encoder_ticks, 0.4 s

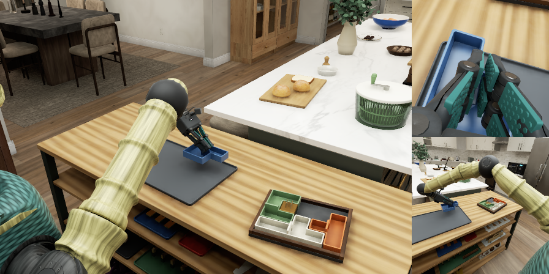R joints 118 -5 35 63 115 101 141, 878 -76 112, -11 -75 -65, -99 15 -1, 6. Torso joints 506. Camera -224 -735 846, 76 45 -47, 50 -86 -2
3392,1996,2448,2764,3358,3202,3654,6,506

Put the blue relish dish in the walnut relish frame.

3452,2067,2434,2865,3329,3162,3637,0,506
